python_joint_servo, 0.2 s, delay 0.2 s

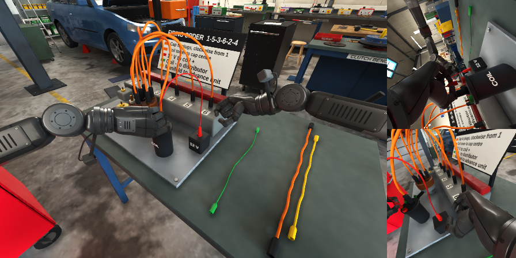R joints 111 46 -103 90 122 -30 33, 600 -77 130, -17 73 -66, 98 22 0, 10, tips 18 29 107, 18 64 108, 6 43 74, -10 40 66, -22 39 60. L joints 94 59 -81 111 127 -25 -114, 552 89 162, 82 -46 -35, 48 88 -4, 1, tips 18 -35 106, 19 -56 108, 7 -45 63, -10 -43 56, -22 -42 51. Torso joints 178. Base. Head 0 30. Camera 171 0 449, 77 0 -64, 0 -100 0
right.servo_j([1.935, 0.801, -1.790, 1.577, 2.133, -0.530, 0.579])
right.gripper.move(0.010)
right.move_thumb(0.018, 0.029, 0.107)
right.move_index(0.018, 0.064, 0.108)
right.move_middle(0.006, 0.043, 0.074)
right.move_ring(-0.010, 0.040, 0.066)
right.move_little(-0.022, 0.039, 0.060)
left.servo_j([1.649, 1.027, -1.412, 1.941, 2.215, -0.440, -1.998])
left.gripper.move(0.001)
left.move_thumb(0.018, -0.035, 0.106)
left.move_index(0.019, -0.056, 0.108)
left.move_middle(0.007, -0.045, 0.063)
left.move_ring(-0.010, -0.043, 0.056)
left.move_little(-0.022, -0.042, 0.051)
torso.move(0.178)
base.move(0.000, 0.000, 0.000)
head.move(-0.002, 0.523)

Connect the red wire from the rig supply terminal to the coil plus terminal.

right.gripper.move(0.009)
right.move_index(0.017, 0.064, 0.108)
right.move_little(-0.021, 0.039, 0.059)
left.servo_j([1.629, 1.027, -1.408, 1.940, 2.214, -0.434, -2.012])
left.move_thumb(0.018, -0.043, 0.102)
left.move_index(0.020, -0.048, 0.104)
left.move_ring(-0.010, -0.043, 0.055)
head.move(-0.004, 0.525)
